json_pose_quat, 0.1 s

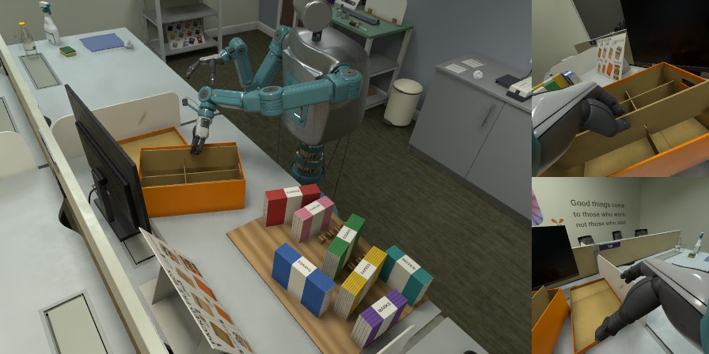R 495 -222 1062, 56 45 -70, 71 -69 12, 96, tips 15 -12 123, 21 106 124, 4 106 125. L 637 74 923, 40 1 -92, -18 -98 -9, 0, tips 15 -40 124, 21 -53 126, 4 -54 125. Base. Camera 995 1278 1862, -38 -66 -65, -89 45 7
{"right": {"position": [0.495, -0.222, 1.062], "rotation": [0.098, -0.838, -0.382, -0.377], "gripper": 0.096, "thumb": [0.015, -0.012, 0.123], "index": [0.021, 0.106, 0.124], "middle": [0.004, 0.106, 0.125]}, "left": {"position": [0.637, 0.074, 0.923], "rotation": [0.023, -0.974, 0.098, -0.202], "gripper": 0.000, "thumb": [0.015, -0.040, 0.124], "index": [0.021, -0.053, 0.126], "middle": [0.004, -0.054, 0.125]}, "base": [0.000, 0.000, 0.000]}

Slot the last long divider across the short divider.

{"left": {"position": [0.637, 0.074, 0.913], "rotation": [0.023, -0.974, 0.097, -0.202], "thumb": [0.017, -0.053, 0.119], "index": [0.020, -0.043, 0.122], "middle": [0.004, -0.050, 0.123]}}
